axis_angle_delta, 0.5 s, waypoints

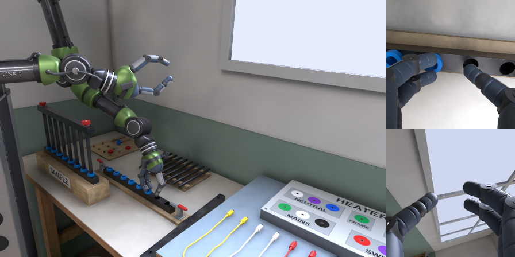R 401 -221 502, 97 0 26, -26 0 97, 30, tips 0 -24 146, 12 23 147, -12 23 147. L 380 -121 59, 0 1 -100, 48 -88 -1, 31, tips 0 24 146, 12 -24 146, -12 -24 146. Base. Camera 191 -1000 619, 34 88 -34, 94 -35 3

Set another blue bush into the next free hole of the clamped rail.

right position: 0.3 -0.2 -0.1; rotation: 0.26 0.96 0.03 0.1; thumb: 0.0 0.0 0.0; index: 0.0 0.0 0.0; middle: 0.0 0.0 0.0
left position: 2.4 4.4 2.6; rotation: 0.57 -0.25 -0.78 13.8; gripper: 3.0; thumb: 0.0 0.0 0.0; index: 0.0 0.1 0.1; middle: 0.0 0.1 0.1
base: 0.0 0.0 0.0
